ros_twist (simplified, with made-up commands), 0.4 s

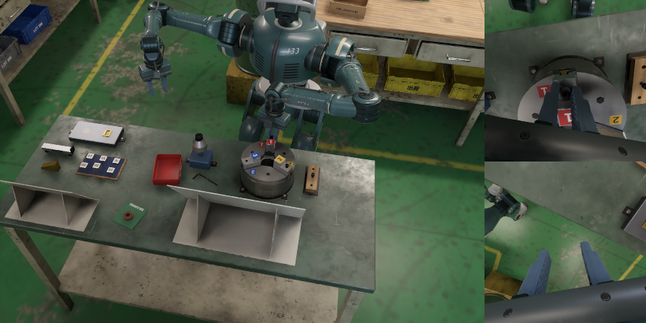R 350 -391 208, 1 0 -100, 81 -59 1, 42. L 321 81 144, 0 0 -100, 11 99 0, 16. Base. Camera 1416 486 1326, -59 -29 -75, -44 90 1

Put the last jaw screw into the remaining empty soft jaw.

right_twist: {linear: {x: 0.000, y: 0.000, z: 0.000}, angular: {x: 0.00, y: 0.00, z: 0.00}}
right_gripper: {position: 0.042}
left_twist: {linear: {x: 0.002, y: 0.007, z: 0.079}, angular: {x: 0.00, y: 0.00, z: 0.04}}
left_gripper: {position: 0.025}
cmd_vel: {linear: {x: 0.000, y: 0.000}, angular: {z: 0.000}}
